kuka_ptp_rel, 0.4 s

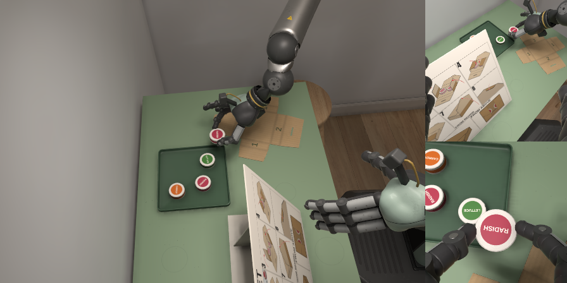R joints 86 31 -104 98 -46 -39 -139, 677 -77 85, 66 13 -74, 23 -97 3, 38, tips 0 -29 145, 23 87 140, 0 27 146, -23 94 137. L joints 98 95 -65 139 -57 17 -163, 455 253 380, 58 -55 -60, -70 -72 -1, 126, tips 0 76 145, 23 -74 147, 0 -74 147, -23 -74 147. Torso joints 777. Camera 642 550 955, 5 -57 -82, -100 0 -6

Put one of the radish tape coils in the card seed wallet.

R: PTP_REL {A1 -1.25, A2 11.10, A3 -2.59, A4 19.11, A5 -1.60, A6 -9.24, A7 4.42}
R: GRIP(23.1)
L: PTP_REL {A1 -0.05, A2 -0.06, A3 -0.05, A4 -0.10, A5 0.01, A6 -0.03, A7 -0.07}
